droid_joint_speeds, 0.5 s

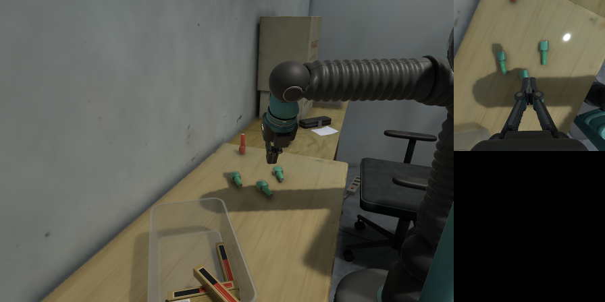R joints -71 -4 94 -27 89 89, 290 344 104, 43 -14 -89, -30 -95 0, 0. Torso joints 138. Camera -311 704 424, 85 -34 -40, -37 -93 0

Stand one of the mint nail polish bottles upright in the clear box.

[-0.04, -0.06, 0.17, -0.20, -0.08, 0.10, 0.65, 0.000]
